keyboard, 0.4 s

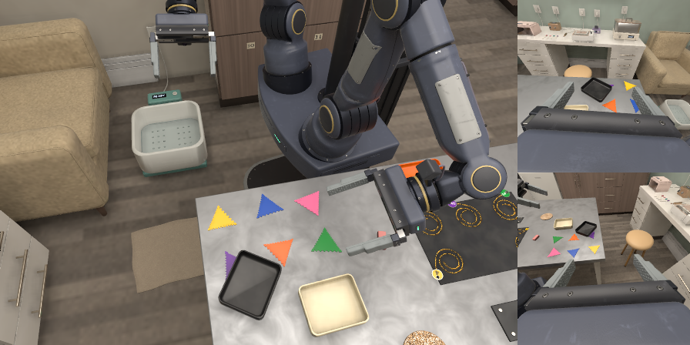R -162 543 639, 7 50 -87, -99 -8 -12, 110. L 147 580 299, -92 36 -16, -16 2 99, 110. Camera 785, 0 83 56, 100 0 0

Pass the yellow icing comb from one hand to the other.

R> d20 f36 s53 i4 q7 j13
